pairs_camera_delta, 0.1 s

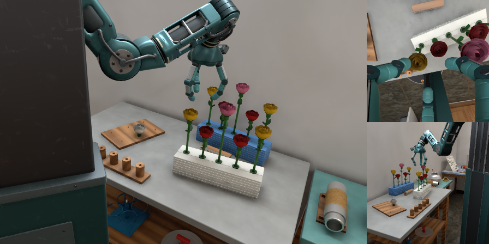R 53 -85 816, -8 89 46, 30 46 -84, 62, tips 0 -39 152, 34 20 152, -34 19 152. Base. Camera 583, 8 -88 -46

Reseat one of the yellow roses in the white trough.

position x=-23 y=+16 z=+17 rotation rx=+0.1 ry=+0.0 rz=+0.2 grip=+1 thumb thumb_x=+0 thumb_y=+0 thumb_z=+0 index index_x=+0 index_y=+0 index_z=+0 middle middle_x=+0 middle_y=+0 middle_z=+0
